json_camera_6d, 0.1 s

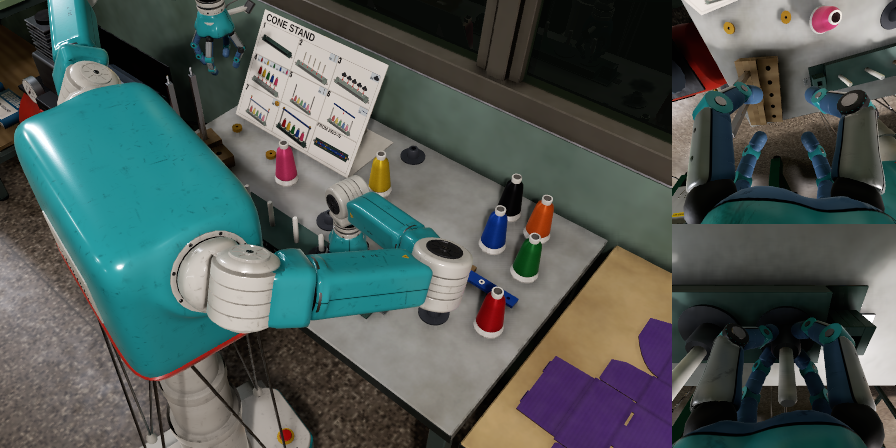R 26 97 1379, 1 69 72, 6 72 -69, 24, tips 0 -16 123, 19 0 123, 0 21 122, -18 0 123. L -260 -366 1446, 2 69 73, 98 15 -16, 58, tips 0 35 123, 35 0 123, 0 -36 123, -36 0 123. Base. Camera 1116, -1 -69 -72
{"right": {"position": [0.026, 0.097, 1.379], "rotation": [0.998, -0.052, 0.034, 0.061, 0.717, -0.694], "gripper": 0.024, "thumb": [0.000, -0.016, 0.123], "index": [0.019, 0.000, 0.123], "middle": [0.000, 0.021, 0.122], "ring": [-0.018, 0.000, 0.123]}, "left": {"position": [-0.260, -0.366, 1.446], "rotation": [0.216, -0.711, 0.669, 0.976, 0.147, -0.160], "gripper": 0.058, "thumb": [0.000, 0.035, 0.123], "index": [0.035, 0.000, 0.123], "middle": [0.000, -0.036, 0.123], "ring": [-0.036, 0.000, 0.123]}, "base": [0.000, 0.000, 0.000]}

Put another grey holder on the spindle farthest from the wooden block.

{"right": {"position": [0.025, 0.099, 1.381], "rotation": [0.998, -0.051, 0.035, 0.061, 0.716, -0.695], "gripper": 0.028, "thumb": [0.000, -0.019, 0.123], "index": [0.022, 0.000, 0.123], "middle": [0.000, 0.024, 0.122], "ring": [-0.019, 0.000, 0.123]}, "left": {"position": [-0.259, -0.366, 1.447], "rotation": [0.216, -0.711, 0.669, 0.976, 0.147, -0.159], "gripper": 0.058, "thumb": [0.000, 0.036, 0.123], "index": [0.036, 0.000, 0.123], "middle": [0.000, -0.036, 0.123], "ring": [-0.036, 0.000, 0.123]}, "base": [0.000, 0.000, 0.000]}
